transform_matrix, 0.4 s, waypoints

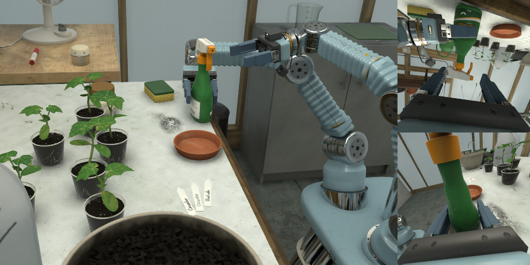R 604 -91 927, 11 97 -23, 99 -12 0, 61. L 499 -104 1039, 97 14 -17, -15 99 0, 80. Camera 855 989 1419, -20 -86 -48, -98 20 5
right matrix: 0.030 0.993 0.114 0.604 0.223 -0.118 0.968 -0.091 0.974 -0.004 -0.225 0.927; gripper: 0.061
left matrix: -0.169 -0.145 0.975 0.499 -0.024 0.989 0.143 -0.104 -0.985 0.000 -0.171 1.039; gripper: 0.080

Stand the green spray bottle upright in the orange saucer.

right matrix: 0.031 0.993 0.114 0.604 0.222 -0.118 0.968 -0.091 0.974 -0.005 -0.224 0.926; gripper: 0.050
